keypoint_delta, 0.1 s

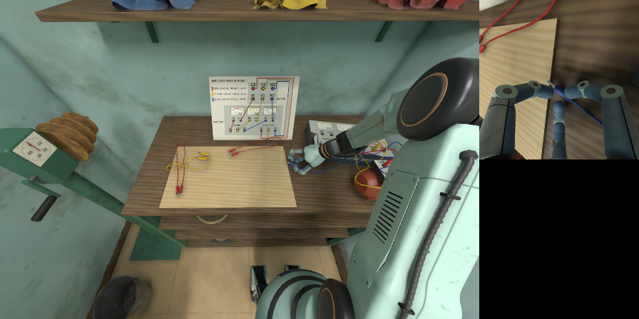R 250 601 436, -50 83 25, 75 56 -36, 19, tips 0 -18 133, 15 9 132, -15 9 133. Base. Camera 1521, 0 80 60, 100 0 0

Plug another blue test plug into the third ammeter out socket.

R498505501503502498497498502t500500500i500501500m500500500 B500500500
